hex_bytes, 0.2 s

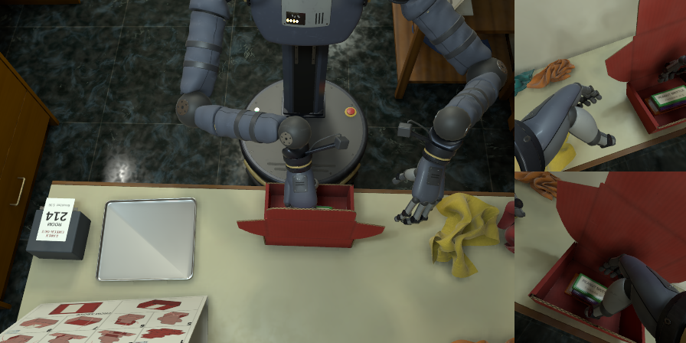R 60 1142 431, 17 99 -1, -6 0 -100, 81, tips 15 -1 125, 21 94 126, 4 95 126, -13 95 121, -27 94 107. L 260 1099 431, -37 93 3, 1 -3 100, 80, tips 15 1 124, 21 -94 125, 4 -94 126, -13 -94 122, -27 -92 108. Base. Camera 1218, -6 90 42, 100 7 0

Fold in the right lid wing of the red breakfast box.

75C7BE64380E8F080429280080080080080080080080080080080080080080080081180580D8008008002C6800800800800800800800800800800800800800800800800800800
